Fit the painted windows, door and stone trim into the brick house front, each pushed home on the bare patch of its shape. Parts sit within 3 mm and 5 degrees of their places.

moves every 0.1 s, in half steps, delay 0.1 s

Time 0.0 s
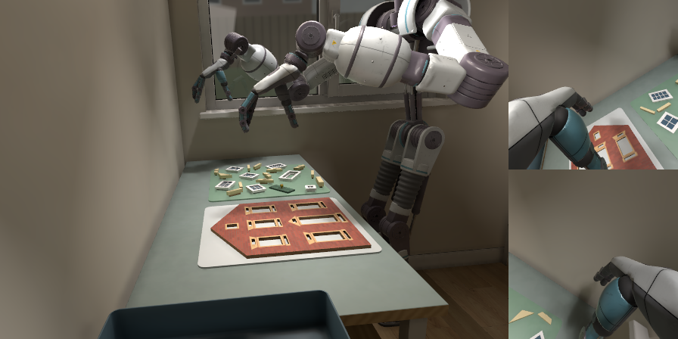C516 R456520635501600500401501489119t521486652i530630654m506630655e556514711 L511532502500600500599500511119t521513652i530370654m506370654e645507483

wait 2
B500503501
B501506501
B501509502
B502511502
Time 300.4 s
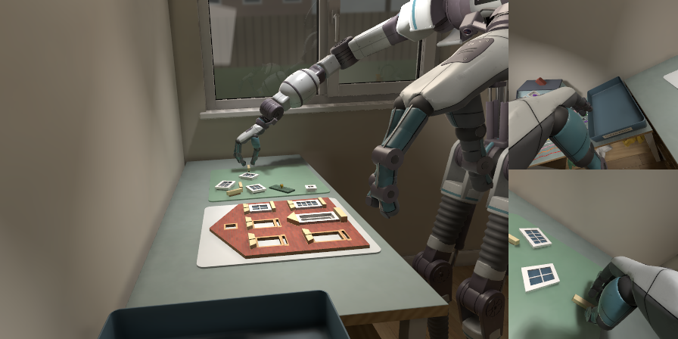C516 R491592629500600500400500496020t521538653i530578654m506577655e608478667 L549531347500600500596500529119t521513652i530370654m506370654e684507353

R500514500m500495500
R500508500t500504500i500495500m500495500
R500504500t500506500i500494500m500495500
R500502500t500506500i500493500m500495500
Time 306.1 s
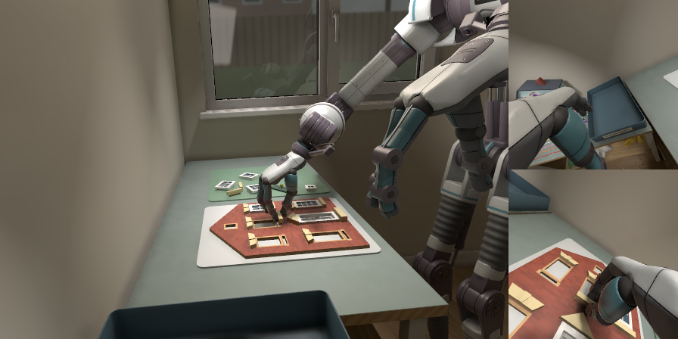C516 R513592479497600499401497486006t522544653i530570655m506569655e579536594 L549531347500600500596500529119t521513652i530370654m506370654e684507353

R496506501
R496506501
R496506501
R498506500
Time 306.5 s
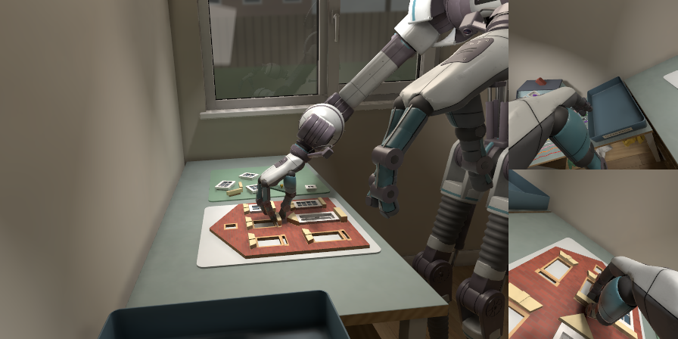C516 R512593479497600499401497486006t521544653i530570655m506570655e579536594 L549531347500600500596500529119t521513652i530370654m506370654e684507353

R500506500
R500506500
R500506500
R500506500
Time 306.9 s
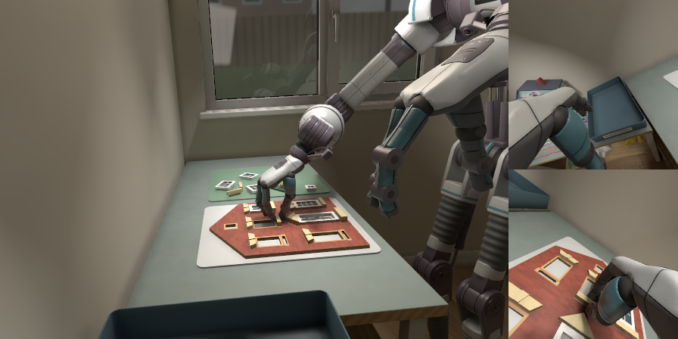C516 R512594480497600499401497486006t522544653i530570655m506569655e579536594 L549531347500600500596500529119t521513652i530370654m506370654e684507353

hold
hold
R500500500 L498488498498500502500
hold
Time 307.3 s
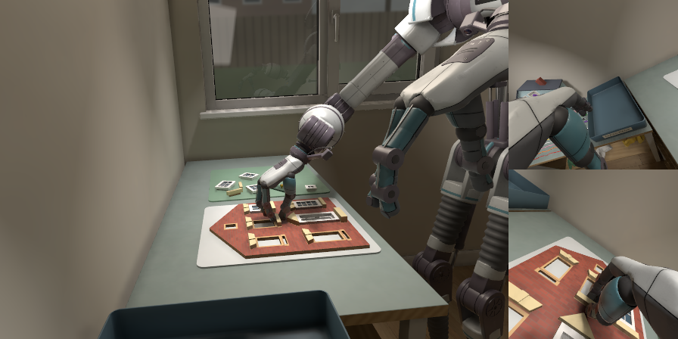C516 R512594480497600499401497487006t522544653i530570655m506569655e579536594 L549531347499600500596500529119t521513652i530370654m506370654e684507353

hold
hold
Rt502515495i499490496m500494497
R498502498t501506498i500496498m500497499
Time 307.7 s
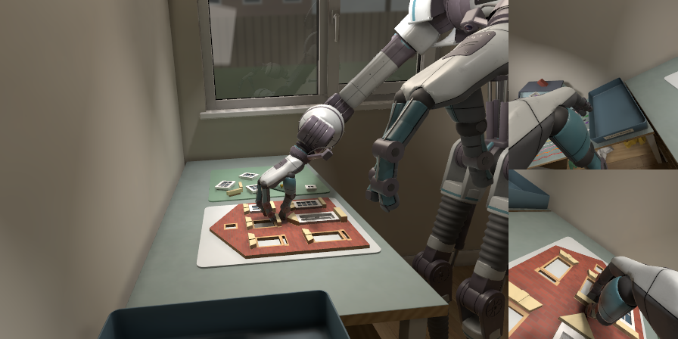C516 R512594480497600499401497486006t522544653i530570655m506569655e579536594 L549529346498600500596502529119t521513652i530370654m506370654e685507353

R498504498t500499500i500501500m500501500
hold
R500504500i500501500m500501500
Rt500499500i500501500m500501500
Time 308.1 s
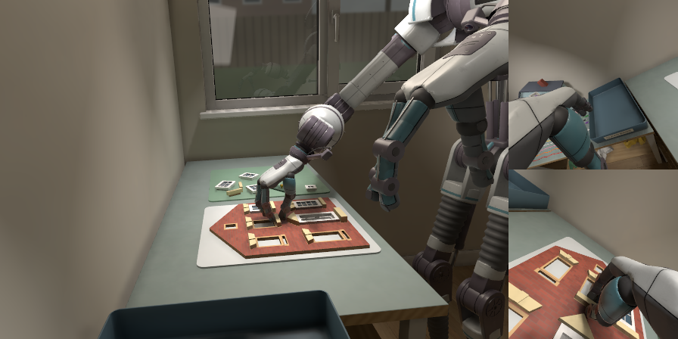C516 R512594479497600499401497487009t521543653i530572655m506571655e579536594 L549529346498600500596502529119t521513652i530370654m506370654e685507353

Rt500497500i500502500m500502500
Rt500494500i500506500m500506499
Rt500493500
Ri500503500m500504500
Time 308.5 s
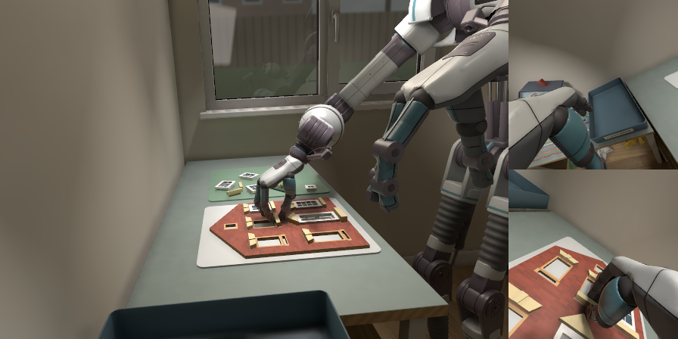C516 R512594479497600499401497487014t521541653i530576655m506575654e579536594 L549529346498600500596502529119t521513652i530370654m506370654e685507353

Rt500494501
Rt500495501i500499499
hold
Ri500499500
Rt500496501
R502500500
R502494500
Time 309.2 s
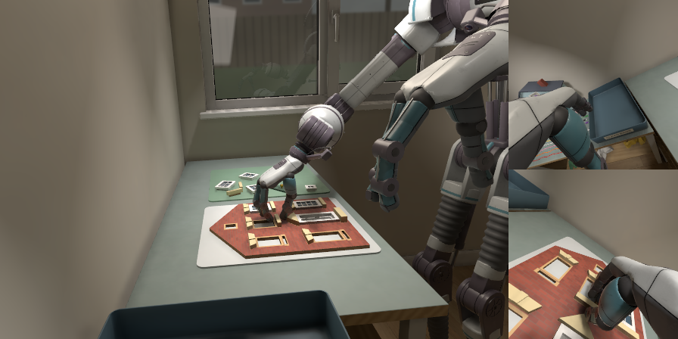C516 R512594479497600499401497487019t521538653i530577655m506578655e579536594 L549529346498600500596502529119t521513652i530370654m506370654e685507353

R500484500500500498500t500497501
R500476500501500496500
R506478501t500502500
R515486503t500504500
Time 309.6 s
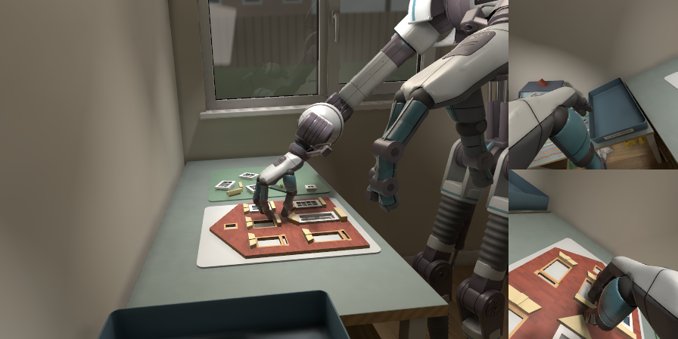C516 R512591479499600499401499486023t521534654i530577655m506578655e578536594 L549529346498600500596502529119t521513652i530370654m506370654e685507353

R521494503
R523500503t500503500
R517508502
R509512502
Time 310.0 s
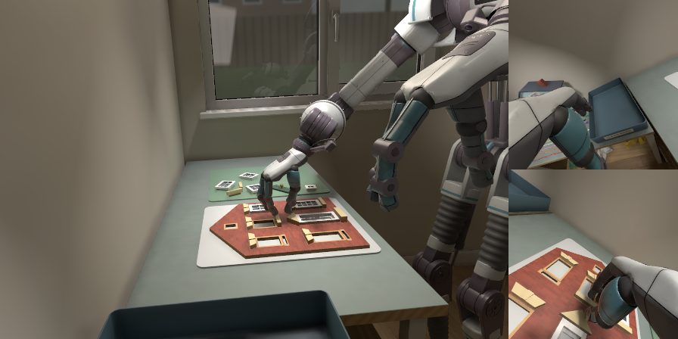C516 R516589480499600499401499487019t521538654i530577655m506578655e579536595 L549529346498600500596502529119t521513652i530370654m506370654e685507353

R500512500
R500512500
hold
Rt501501499
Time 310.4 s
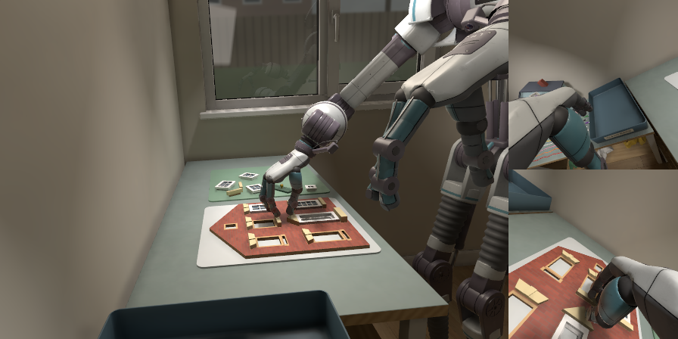C516 R517590480499600499401499486018t521539654i530577655m506578655e580536595 L549529346498600500596502529119t521513652i530370654m506370654e685506353

R498502500
R496492501e492492502
R496488499t501499500
hold
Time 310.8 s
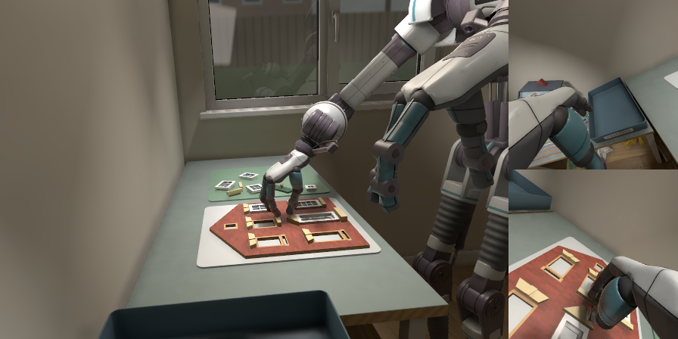C516 R517590480500600500401500487017t522540653i530576655m506578655e580536595 L549530346499600500596501529119t521513652i530370654m506370654e685507353

Rt500499501
R500500502
hold
hold
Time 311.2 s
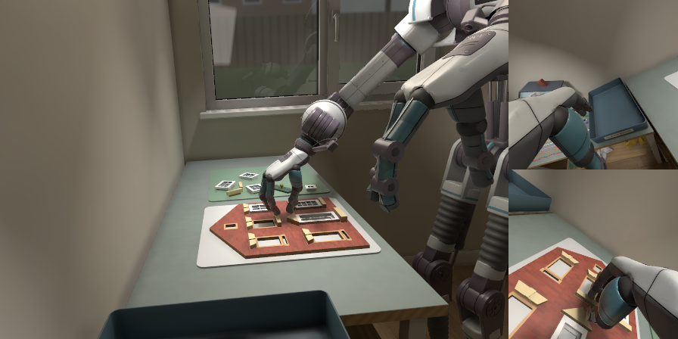C516 R516589480499600500401499487018t522538654i530576655m506578655e579535595 L549529346498600500596502529119t521513652i530370654m506370654e685507353

hold
hold
R502502500
R502504500
hold
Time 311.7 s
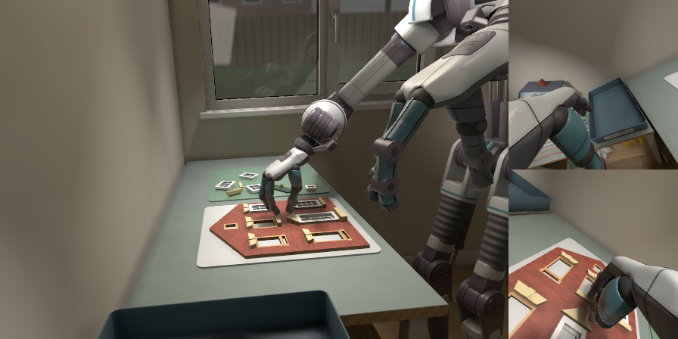C516 R516589480499600500401499487018t522538654i530576655m506578655e579535595 L549529346498600500596502529119t521513652i530370654m506370654e685506353

hold
hold
R498492509
R492486520i500501500
R481488545
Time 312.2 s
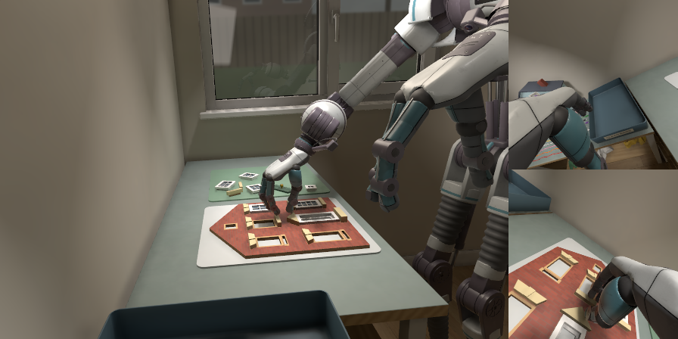C516 R516588481499600500401499487018t522538654i530576655m506578655e579535596 L549529346498600500596502529119t521513652i530370654m506370654e685507353

R472496568
R463500590e507470570
R460500599500502498500e509464578
R457500604e511460577
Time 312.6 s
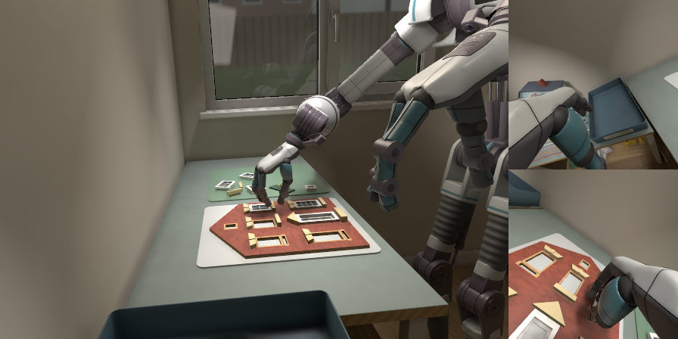C516 R510587496499600500401499487019t522538654i530577655m506578655e580531606 L549529346498600500596502529119t521513652i530370654m506370654e685507353

R457502604e515462575
R457500604e516460572
R457498604e516460570
R457498604e517458566
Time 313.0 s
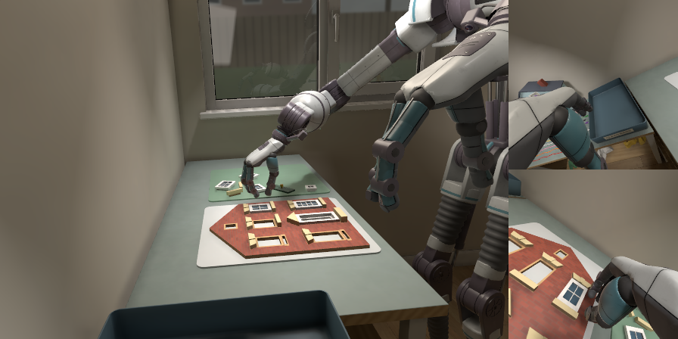C516 R502588517500600500401500487019t522538654i530577655m506578655e583523621 L549529346498600500596502529119t521513652i530370654m506370654e685506353

R458502606500502500500e517460560
R455498604e516458556
R457500604e518458551
R457502604e517460548
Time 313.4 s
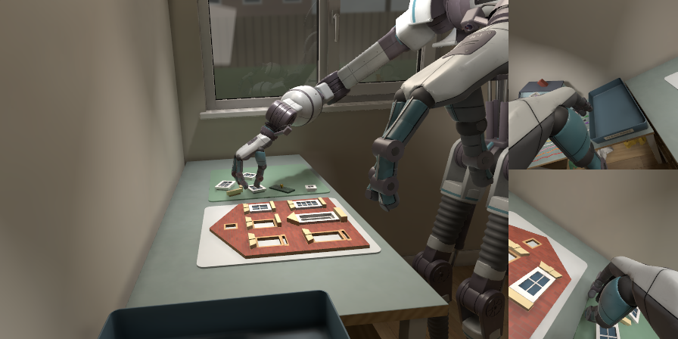C516 R493587538500600500401500488019t522538654i530577655m506578655e586515634 L549529346498600500596502529119t521513652i530370654m506370654e685506353

R457500604e516460544
R463504592500502500500e512468534
R469504572
R481508545
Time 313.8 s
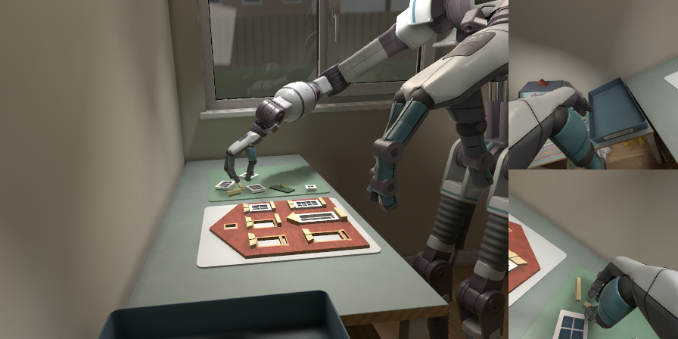C516 R485588558500600499401500489019t522538654i530577655m506578655e590507643 L549529347498600500596502529119t521513652i530370654m506370654e685507353

R491512525
R497508507 L500500500
hold
hold
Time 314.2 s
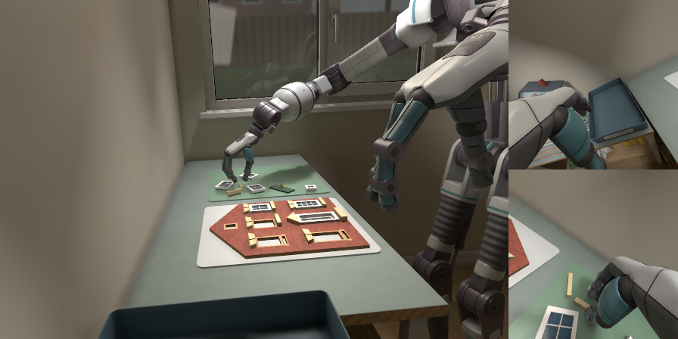C516 R483590563500600499401500489019t522538654i530577655m506578655e590506644 L549529346498600500596502529119t521513652i530370654m506370654e685507353

hold
R500502500
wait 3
R500506500
R502514500502500500500
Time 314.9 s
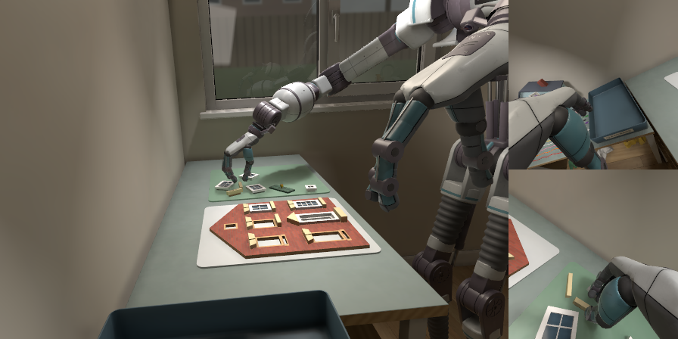C516 R483590563500600499401500489019t522538654i530577655m506578655e590506644 L549529347498600500596502529119t521513652i530370654m506370654e685507353

R502520500
R500522500t500503500i500498500m500498500
R500518500t500507500i500494500m500495500
R500514500m500495500
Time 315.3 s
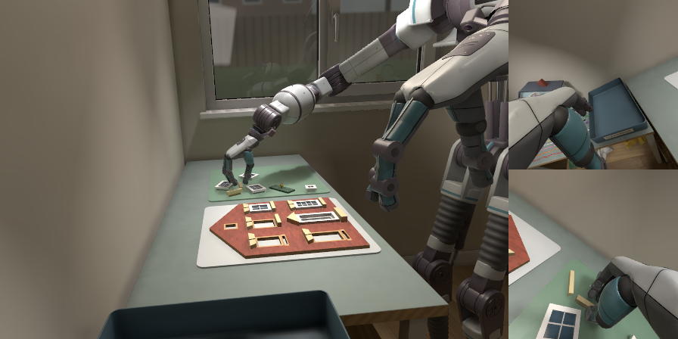C516 R483593563500600500401500489018t522539654i530577655m506577655e590507643 L549529347498600500596502529119t521513652i530370654m506370654e685507353

R500508500t500506500i500494500m500494500
Rt500501500i500498500m500494500
Rt500506498i500496499m500499499
R500504500t501513495i500493497m500498498
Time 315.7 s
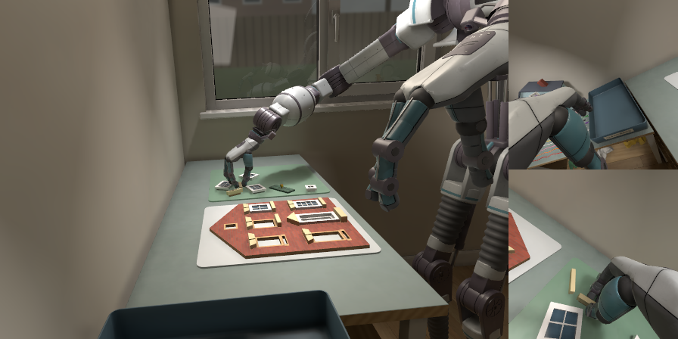C516 R483595562500600500401500489008t522543654i530572655m506572655e591508642 L549529347498600500596502529119t521513652i530370654m506370654e685506353

Rt501520493i499489496m500497497
Ri499488495m500495497
hold
hold
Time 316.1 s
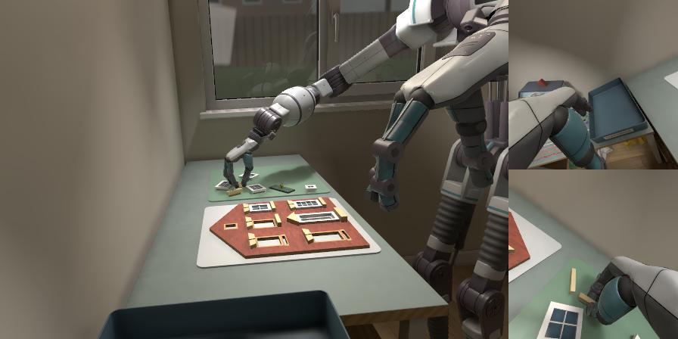C516 R483595562500600500401500489006t521546653i530571655m506572654e591509642 L549529347498600500596502529119t521513652i530370654m506370654e685507353

R500484500t502518494
R502466498
R505450478
R514450454
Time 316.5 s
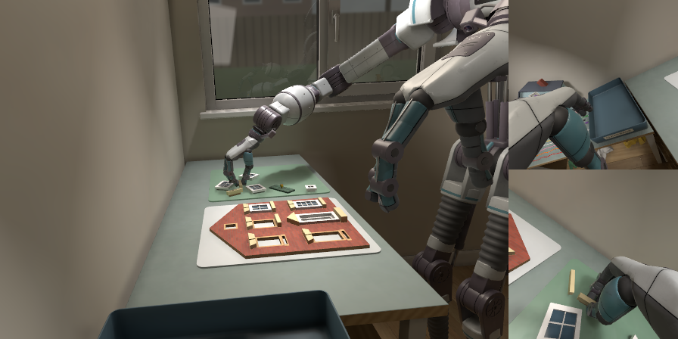C516 R483592562500600500401500489006t521545653i530571654m506572654e591507643 L549529347498600500596502529119t521513652i530370654m506370654e685507353

R522466423500500500500e483510477
R528482404e477526462
R531496393e477538450
R533502392e478544446
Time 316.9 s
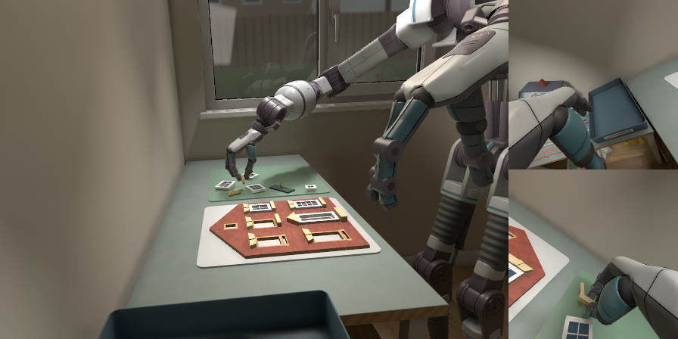C516 R487585549500600500401500489006t521545653i530571654m506572654e588509639 L549529347498600500596502529119t521513652i530370654m506370654e685506353

R530498393e476542440
R531500393500502502500e477542435
R531500393e479542431
R533502392e480542429
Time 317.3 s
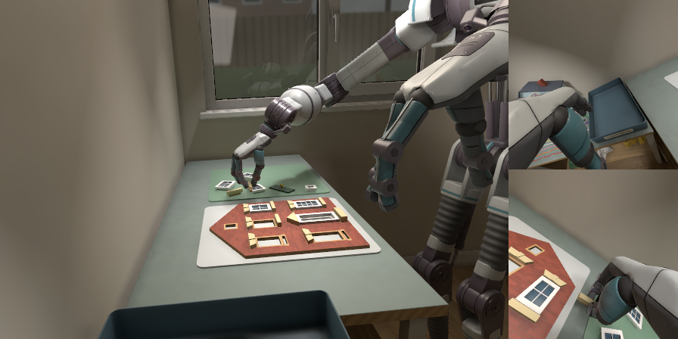C516 R493585527499600500401499490006t521545653i530571654m506572654e583518628 L549529347499600500596502529119t521513652i530370654m506370654e684507353

R533502392e479540425
R531500391e480536420
R531500391e482534418
R531500393e483532416
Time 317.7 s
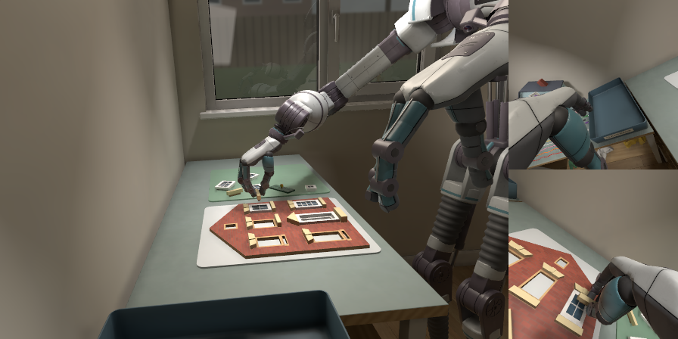C516 R500585505499600500400499490006t521545653i530571654m506572654e579526612 L549529347499600500596501529119t521513652i530370654m506370654e684507353

R534504394e485532415
R531500393500502502500e486528411
R531498393e490524408
R531500393e492522408
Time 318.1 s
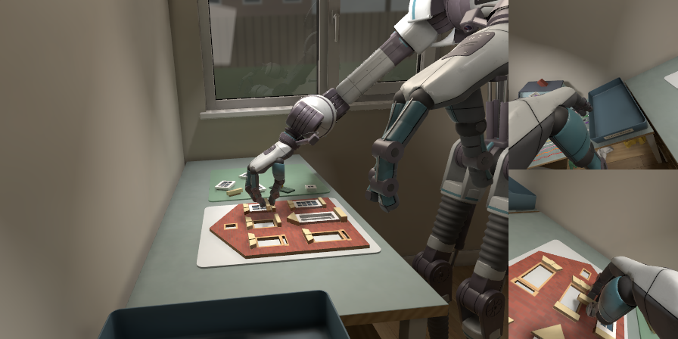C516 R506585483499600501400499491006t521545653i530571654m506572654e575532594 L549529347499600500596501529119t521513652i530370654m506370654e684507353

R531502393e496520407
R532506395e498518406
R527512408498500502500e501514420
R522522432
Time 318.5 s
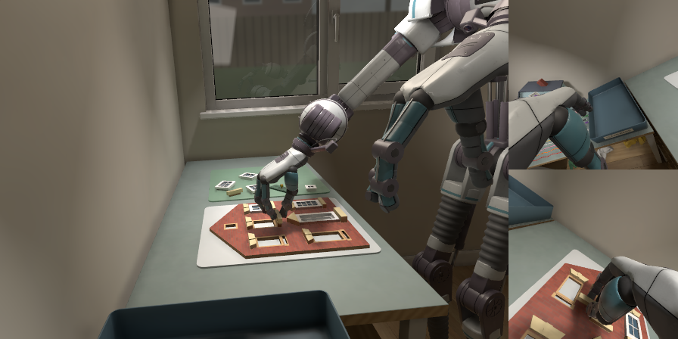C516 R513585461498600501400498491006t521545653i530571654m506572654e574536575 L549529347499600500596501529119t521513652i530370654m506370654e685507353

R514528462
R506522482
R499514496
hold
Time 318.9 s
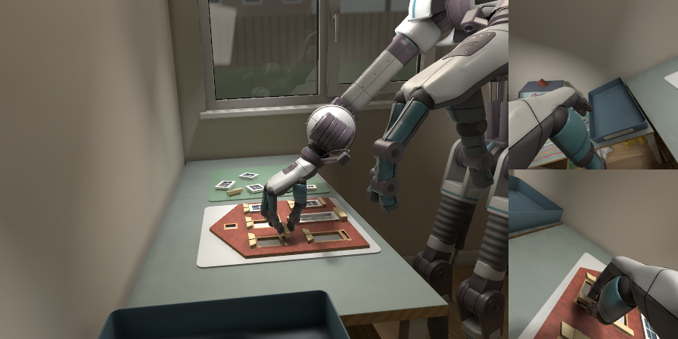C516 R516590451497600501400498491006t521545653i530571654m506572654e575538566 L549529346498600500596502529119t521513652i530370654m506370654e685507353

hold
hold
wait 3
R500502500
R502504500500502500500
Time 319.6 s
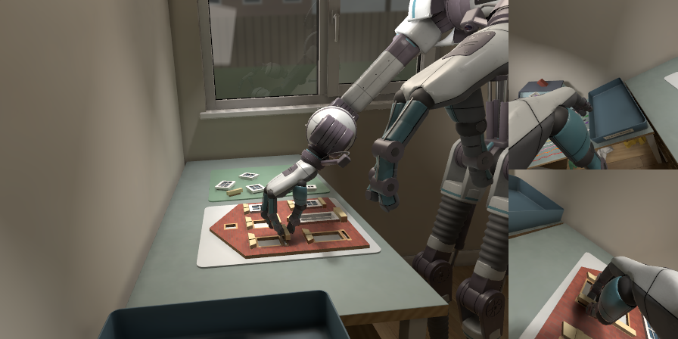C516 R516590451497600500400497491006t521545653i530571654m506572654e575539566 L549529347498600500596502529119t521513652i530370654m506370654e685507353

R502508500500504500500
R500508500
R496508501
R497506503
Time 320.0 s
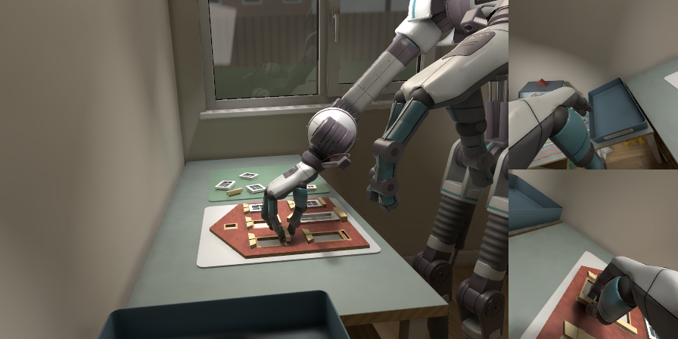C516 R516592451497600500400497493006t521545653i530571654m506572654e576539565 L549529346498600500596502529119t521513652i530370654m506370654e685507353

R497506503
R497504503
R496506501
R498506500
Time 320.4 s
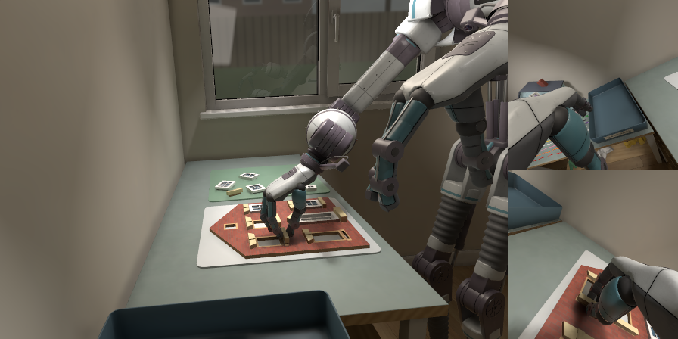C516 R515593451497600500400497493006t521545653i530571654m506572654e576540565 L549529347498600500596502529119t521513652i530370654m506370654e685507353

R500508500
R500506500
R500504500
hold
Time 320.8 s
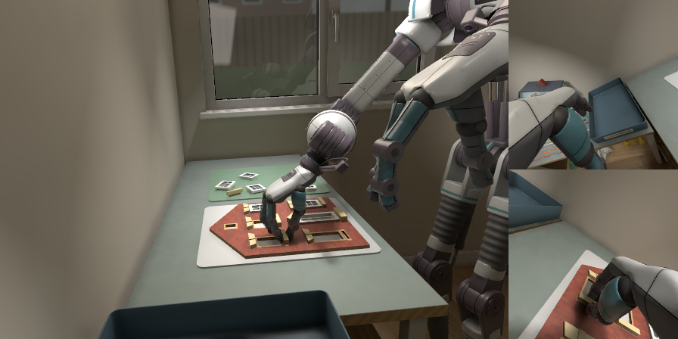C516 R515594451497600500400497493006t521545653i530571654m506572654e576540565 L549529347498600500596502529119t521513652i530370654m506370654e685507353

R500504500
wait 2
R500500500 L498488500500500502500
hold
L500492498
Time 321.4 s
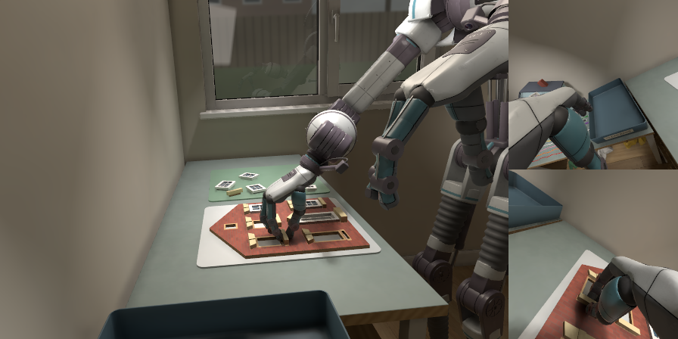C516 R515594451498600500400498493006t521546653i530571654m506572654e576540565 L549528347498600500596502529119t521513652i530370654m506370654e685507353

hold
R500502500t502511497i500493498m500497499
R500504500t500502500i500499500m500499500
R500506502t500499500i500501500m500501500
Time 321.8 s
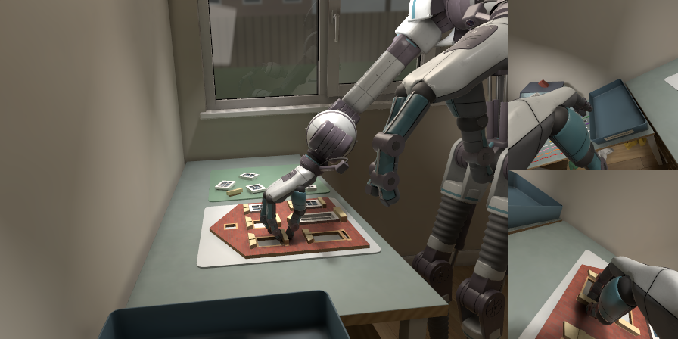C516 R515594451497600500400497493006t521545653i530572655m506572654e576540565 L549528346498600500596502529119t521513652i530370654m506370654e685506353

hold
Rt500499499i500500499m500501499
Rt500498500i500500499
Rt500494500i500503499m500504499
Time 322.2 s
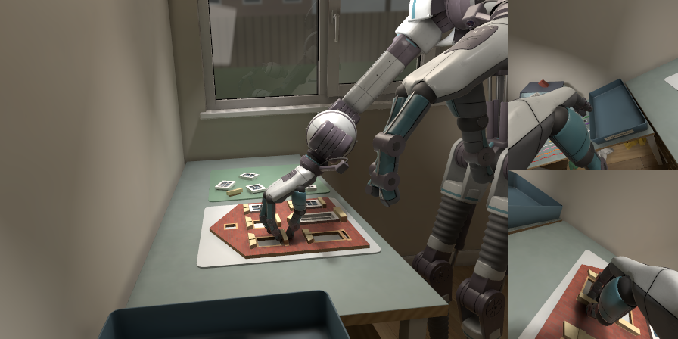C516 R515594451497600500400497493009t521545653i530574655m506574654e577540565 L549528346498600500596502529119t521513652i530370654m506370654e685506353

Ri500504500m500504500
Rt500493501
R502504500t499493501i500501500m500500501
Ri500499500m500498500
